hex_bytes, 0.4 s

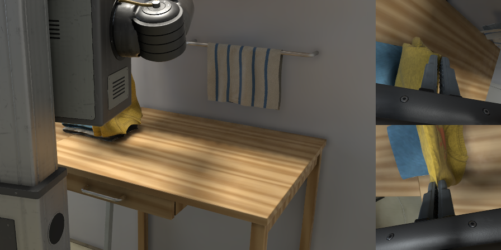R -257 307 1436, -5 95 31, 93 16 -34, 3. L -208 309 1593, 58 77 27, 81 -51 -30, 6. Base. Camera 524, 1 31 95, 100 -3 0

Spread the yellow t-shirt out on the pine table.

7EB97F6BA7958367DBFF279E9E67DA74C8687A6FE6800800800
